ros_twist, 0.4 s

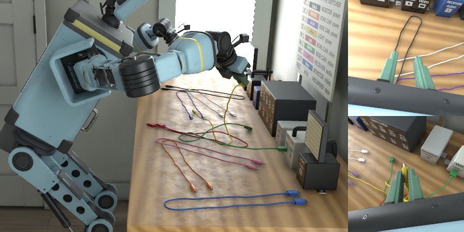R 581 -237 237, 54 46 -70, 65 -76 0, 11. L 480 415 147, 70 -13 -70, -16 -99 2, 30. Base. Camera 249 -1867 679, 6 94 -33, 100 -5 4

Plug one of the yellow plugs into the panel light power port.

right_twist: {linear: {x: 0.048, y: -0.285, z: -0.005}, angular: {x: 0.01, y: 0.00, z: -0.74}}
right_gripper: {position: 0.000}
left_twist: {linear: {x: 0.000, y: 0.000, z: 0.000}, angular: {x: 0.00, y: 0.00, z: 0.00}}
left_gripper: {position: 0.030}
cmd_vel: {linear: {x: 0.000, y: 0.000}, angular: {z: 0.000}}
